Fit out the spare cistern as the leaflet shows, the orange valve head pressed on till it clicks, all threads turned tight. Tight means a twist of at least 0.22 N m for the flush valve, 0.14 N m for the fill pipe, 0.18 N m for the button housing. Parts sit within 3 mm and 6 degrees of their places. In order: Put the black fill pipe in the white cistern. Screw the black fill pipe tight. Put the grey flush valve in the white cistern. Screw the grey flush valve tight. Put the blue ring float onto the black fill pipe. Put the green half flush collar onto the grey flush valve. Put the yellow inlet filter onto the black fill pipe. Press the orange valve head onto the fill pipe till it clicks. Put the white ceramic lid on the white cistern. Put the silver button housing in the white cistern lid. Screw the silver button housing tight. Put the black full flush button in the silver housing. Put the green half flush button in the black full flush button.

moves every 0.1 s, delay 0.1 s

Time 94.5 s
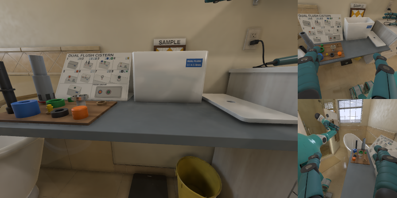C515 R544450315401506488488497599126t500425646i512574647m488574647e603506277 L436445267534550580593494464126t500575645i512426647m488426647e361461241 E506515

hold
R500497500 L500497499
R500490499e502490498 L499494500498500500500e502490508
R500482498501500500500e502480496 L499484498500500500500e505481515
R500476499e501474496 L500471493504500500500e503473508
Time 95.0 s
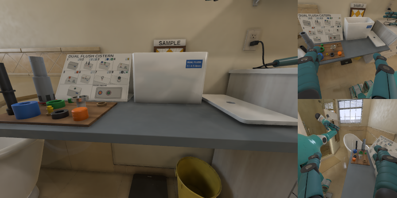C515 R544449314401507488488496599126t500425646i512574647m488574647e603504276 L436444266534550580593494464126t500575645i512426647m488426647e362460244 E506515

R500472499501500500500e501471497 L499463488507500500500e501468496
R500472498e500470497 L498463485507500499500e500469491
R500476498e499473494 L499468485506500499500e499473490
R499478499e499473493 L499469485506500499500e499473489
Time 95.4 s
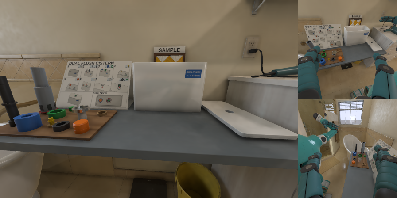C515 R544448312401507488488495599126t500425646i512574647m488574647e603503274 L435439258534542584593497464126t500575645i512426647m488426647e362457240 E506515

R500479500e499473492 L498469484506500500500e499473488
R500479499501500500500e498473492 L498468481507500500500e499473486
R500480499e497473491 L498468478508500499500e498474485
R500482500e497472490 L498468475509500499500e498474483
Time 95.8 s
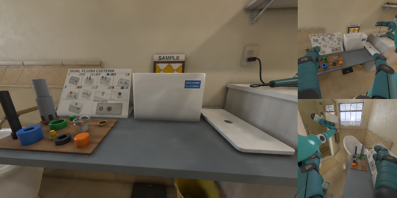C515 R543450310401506488488494599126t500425646i512574647m488574647e602502269 L434436249534532588593500464126t500575645i512426647m488426647e361457232 E506515

R500486502499500499500e496473488 L497470474509500499500e498476481
R500493504498500500500e495476486 L498478479507500499500e497483483
R501501505498501500500e497487489 L499489489504500499500e498492490
R501506504498501500500e500498496 L500498498501500500500
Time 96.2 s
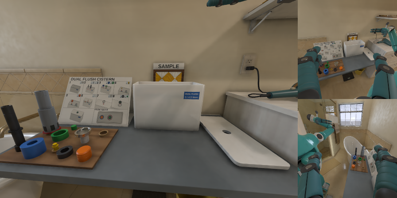C515 R543458311401506488488496599126t500425646i512574647m488574647e600504263 L433438239535522591593503464126t500575645i512426647m488426647e360461225 E506515

hold
hold
hold
hold
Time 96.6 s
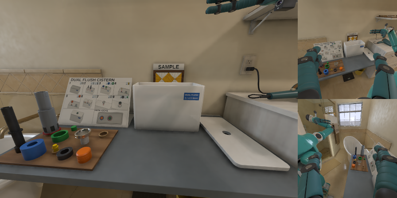C515 R543459311401506488488497599126t500425646i512574647m488574647e601504263 L433438239535522591593503464126t500575645i512426647m488426647e360461225 E506515

R499498500500500499500
R496499500499500497500
R492499499498501495500
R488499498497502491500
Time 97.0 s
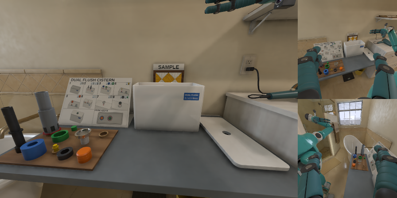C515 R542458311401510489489500599126t500425646i512574647m488574647e601503263 L433438239535522591593503464126t500575645i512426647m488426647e360461225 E506515

R484499498495502488500
R480500498494504485500e507479503
R479503498493506482500e510475501
R479506497492508481500e509472501
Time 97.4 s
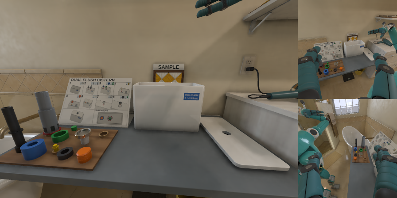C515 R533460310405532492495510599126t500425646i512574647m488574647e604494265 L433438239535522591593503464126t500575645i512426647m488426647e360461225 E506515

R480508498492511479500e509470500
R483511499493514478500e510467499
R488515500494517478500e511466497
R493517501494519478500e511464494
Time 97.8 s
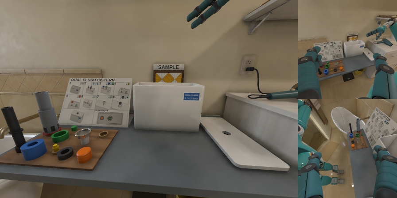C515 R526466310421561505521519596126t500425646i512574647m488574647e608480264 L433438239535522591593503464126t500575645i512426647m488426647e360461225 E506515

R499518502495522479500e511462492
R506519502497524481500e511463488
R513520503498526483500e511465485
R519518503500527485500e511464483
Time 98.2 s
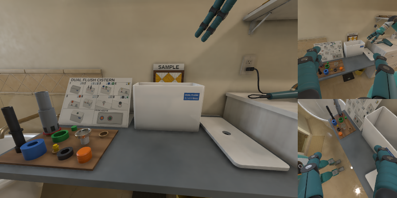C515 R529475312448582525558512581126t500425646i512574647m488574647e613464259 L433438239535522591593503464126t500575645i512426647m488426647e360461225 E506515

R524519503500527487500e511467481 L500500500
R529517502501527490500e511470479
R532513500503526492500e511472476
R533515498503525495500e511477476
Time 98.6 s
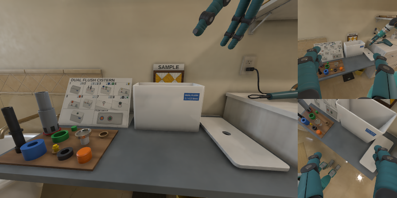C515 R542483313476587543586499551126t500425646i512574647m488574647e618451250 L433438239535522591593503464126t500575645i512426647m488426647e360461225 E506515

R533512496504524497500e510479475
R532512495504522499500e509484476
R529509493504520500500e508486477
R527510492503518501500e507489479
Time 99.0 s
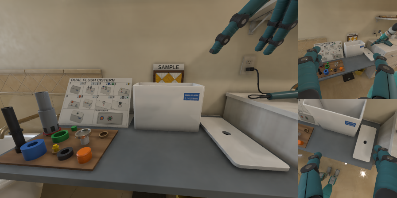C515 R556488311495585553598494518126t500425646i512574647m488574647e622443239 L433438239535522591593503464126t500575645i512426647m488426647e360461225 E506515

R524508492503516502500e507493481
R520507492503514502500e506494483
R516507493503511503500e505496485
R512504494502508503500e504496487
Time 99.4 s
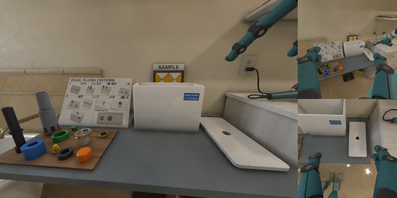C515 R566491308503582557600498497126t500425646i512574647m488574647e625440231 L433438239535522591593503464126t500575645i512426647m488426647e360461225 E506515

R509505495501506502500e503498491
R505502496501504501500
hold
R501501500
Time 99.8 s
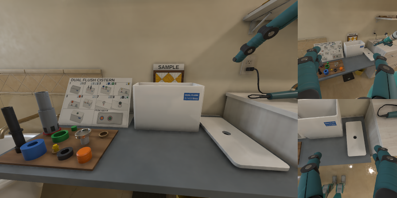C515 R569493307505581558600500490126t500425646i512574647m488574647e626440229 L433438239535522591593503464126t500575645i512426647m488426647e360461225 E506515

hold
hold
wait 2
L501500500499500499500
L503501501498501497500
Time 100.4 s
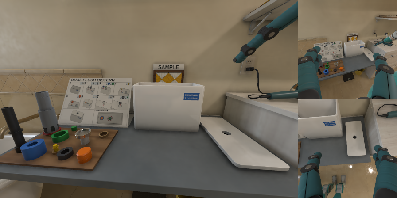C515 R569493307505581558600500491126t500425646i512574647m488574647e626440229 L434438239535523591593502464126t500575645i512426647m488426647e360460225 E506515

L506501501496502495500
L508502502494503493500
L510502502493504491500
L512502502491505489500
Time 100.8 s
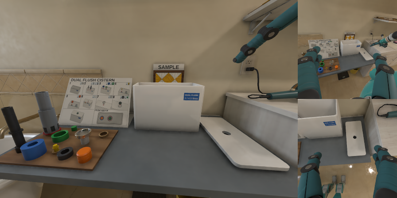C515 R569493307505581558600500491126t500425646i512574647m488574647e626440229 L437438240541526587591489460126t500575645i512426647m488426647e360462225 E506515

L514502502489505486500
L516502502487506484500e499509500
L517502502485506482500e498512499
R500500500500501500500 L518501501482506480500e498511500
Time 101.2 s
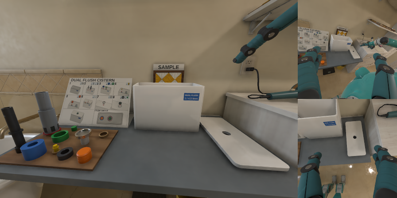C515 R569493307505581558600500491126t500425646i512574647m488574647e626440229 L444440241555530578582460458126t500575645i512426647m488426647e360466225 E506515

L519500501480507479500e499512501
L519497501478507477500e498514500
L519496501475506475500e498514498
L518494501472505473500e497516497
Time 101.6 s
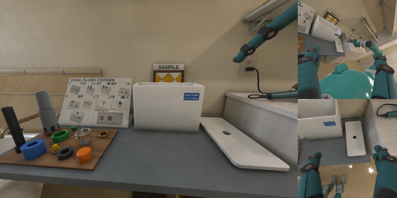C515 R569493307506581558599500490126t500425646i512574647m488574647e626440229 L453439241573531561557422472126t500575645i512426647m488426647e359471225 E506515

L516491501470505471500e498517496
L514488503467506470500e498519496
L512485505465506469500e498519495
L508482507463505467500e498520491
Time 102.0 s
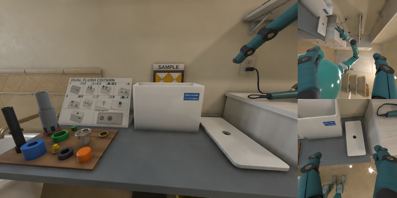C515 R569493307506581558599500490126t500425646i512574647m488574647e626440229 L460433242589518542513402515126t500575645i512426647m488426647e358478223 E506515

L503480511460505466500e498520488
L498478516459506465500e499519486
L492476520458506464500e499519486
L485476525457506463500
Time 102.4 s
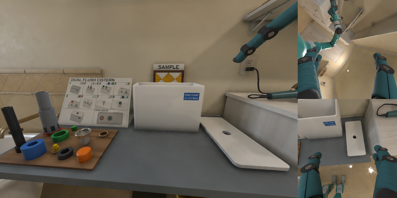C515 R569492307506581558599500490126t500425646i512574647m488574647e626440229 L460423248594490531470435570126t500575645i512426647m488426647e358486217 E506515

L477479531456507461500
L469482536457507459500
L462487540458507457500e501518476
L454493543460507455500e502516475
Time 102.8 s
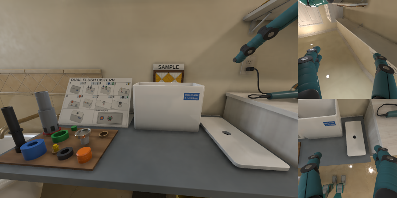C515 R569493307506581558599500490126t500425646i512574647m488574647e626440229 L446414264580456540462515591126t500575645i512426647m488426647e358493208 E506515

L445501545462507453500
L438511545464506451500
L431521542468504449500e504508466
L423531537473501447500e505504464
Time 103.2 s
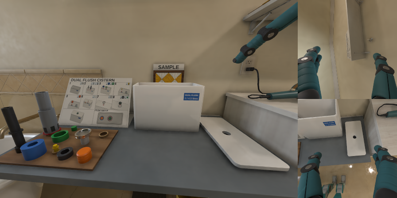C515 R569493307506581558599500490126t500425646i512574647m488574647e626440229 L418418284542437565507574567126t500575645i512426647m488426647e360499195 E506515

L416537529478497447500e506502465
L411539521483490450500e506502473
L415535514487483461500e504502484
R500501500 L431527509488482475500e502502494
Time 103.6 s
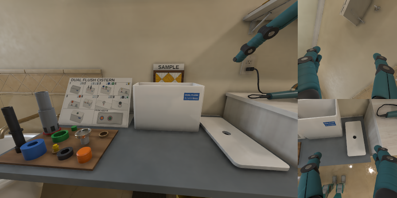C515 R569493307506582558599500490126t500425646i512574647m488574647e626440229 L379435293485445582553566554126t500575645i512426647m488426647e363501184 E506515

L449518506487484486500e500502501
L461517506486486492500e499501506
L468518506485489494500e500502508
L473520505483492493500e498504509
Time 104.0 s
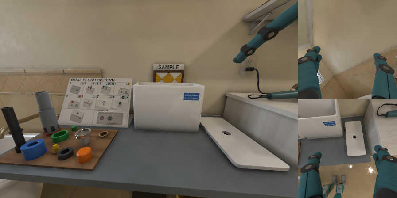C515 R569493307506581558599500490126t500425646i512574647m488574647e626440229 L359444296460466585552568551126t500575645i512426647m488426647e363502185 E506515

L477524505482495492500e499504508
L480528504482498490500e499501505
L483532503483499487500e499499503
L485535501484499483500e498496502
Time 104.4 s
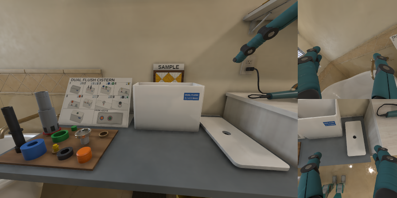C515 R569493307506582558599500490126t500425646i512574647m488574647e626440229 L349457297453497588561571535126t500575645i512426647m488426647e362503187 E506515

L486537498484499480500e497492500
L488540496484499478500e498489497
L492537493485498477500
L495536490486497476500
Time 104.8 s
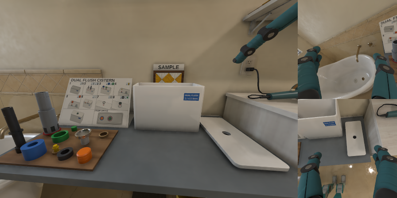C515 R569493307506582557599500490126t500425646i512574647m488574647e626440229 L344475295456533584581554522126t500575645i512426647m488426647e362500186 E506515

L498531488487497477500e498491497
L501528487487498479500e498490496
L503524487488498482500e498490497
L505520487489498483500e498491498
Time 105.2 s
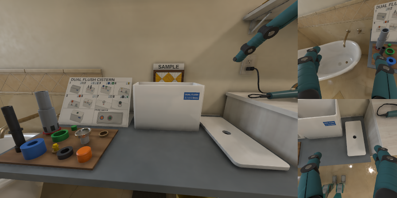C515 R569492307506582558599500490126t500425646i512574647m488574647e626440229 L344488289468560573594529518126t500575645i512426647m488426647e361495185 E506515

L506517487490498485500e498491498
L506516488491498487500e499494498
L506512489492499488500e499494500
L506509490493499490500e499494501
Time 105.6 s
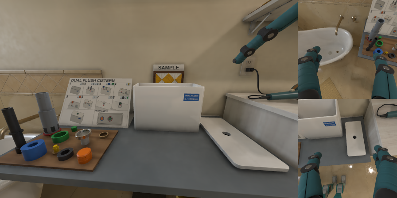C515 R569494307506582557599500490126t500425646i512574647m488574647e626440229 L347496283480575563598510518126t500575645i512426647m488426647e360493184 E506515

L506504491495499492500
L505506493495500493500
L503504495496500495500
L502502497498500497500
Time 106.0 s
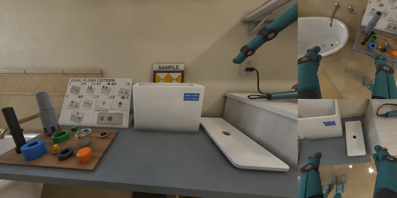C515 R569493307506581558599500490126t500425646i512574647m488574647e626440229 L350498280488581558598501519126t500575645i512426647m488426647e360492184 E506515

L501501498499500498500
hold
L500500500
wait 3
B504496499
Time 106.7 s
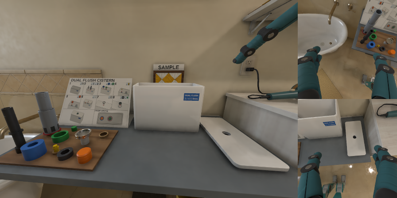C515 R569493307506581558599500490126t500425646i512574647m488574647e626440229 L350499280489581557598500519126t500575645i512426647m488426647e360492184 E506515

B511490497
B518484495
B524479494
B529474493
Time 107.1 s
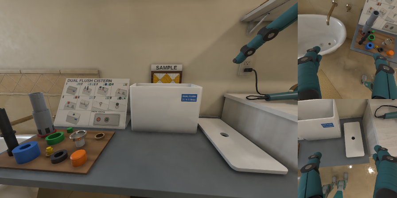C515 R569493307506581558599500490126t500425646i512574647m488574647e627440230 L350499280489581557598500519126t500575645i512426647m488426647e362492186 E506515

B533470492
B536467491
B538466490
B539465490
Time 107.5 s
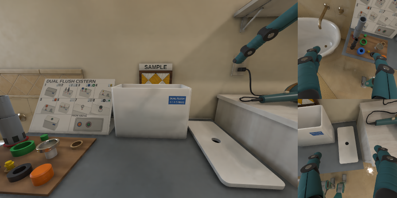C515 R569493307506581558599500490126t500425646i512574647m488574647e628440230 L350499280489581557598500519126t500575645i512426647m488426647e362492187 E506515

B538465490
B536467490
B534469491
B530472492
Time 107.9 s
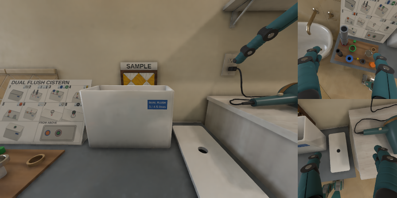C515 R569493307506582558599500490126t500425646i512574647m488574647e627440230 L350498280489581557598500519126t500575645i512426647m488426647e362492186 E506515

B525477493
B520482495
B514488497
B507494498
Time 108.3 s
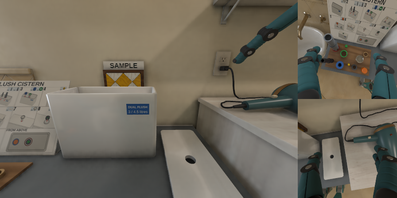C515 R569493307506582558599500490126t500425646i512574647m488574647e626440229 L350498280489581557598500519126t500575645i512426647m488426647e360492185 E506515

hold
hold
hold
hold
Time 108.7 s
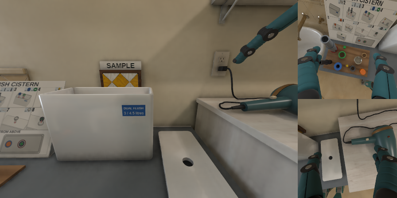C515 R569493307506581558599500490126t500425646i512574647m488574647e626440229 L350499280489581557598500519126t500575645i512426647m488426647e360492184 E506515

hold
hold
hold
E502500
E518501
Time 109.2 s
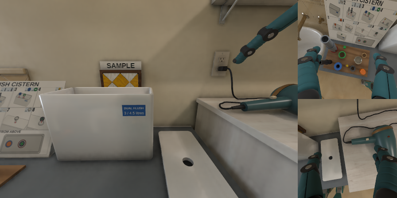C515 R569493307506581558599500490126t500425646i512574647m488574647e626440229 L350499280489581557598500519126t500575645i512426647m488426647e360492184 E506515

E547503
E581504
E606506
E616506
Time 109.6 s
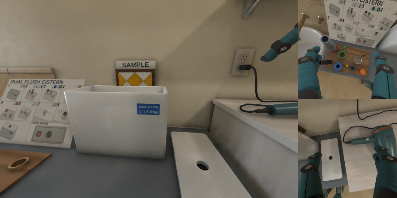C516 R585493289519581555595500468126t500425646i512574647m488574647e623440201 L366498312502581558600500497126t500575645i512426647m488426647e355492216 E518516

E607506
E580504
hold
hold
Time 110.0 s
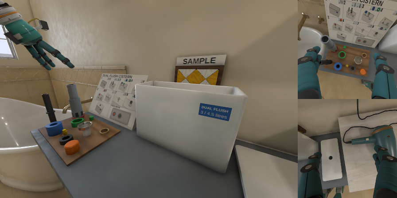C517 R604492247540581542572500431126t500425646i512574647m488574647e602439151 L415498360526581552589500455126t500575645i512426647m488426647e365491278 E543517

hold
hold
hold
hold
hold
